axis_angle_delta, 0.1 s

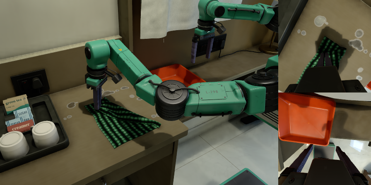R 475 27 180, 0 0 -100, 0 -100 0, 80. L 484 534 105, 8 6 -99, 61 -79 0, 3. Camera -213 770 644, 71 -43 -56, -52 -85 0

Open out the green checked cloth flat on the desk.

right position: 0.0 0.0 0.0; rotation: 0.78 -0.62 0.05 0.1
left position: 0.7 -2.1 2.1; rotation: -0.12 0.11 -0.99 5.1; gripper: 0.0
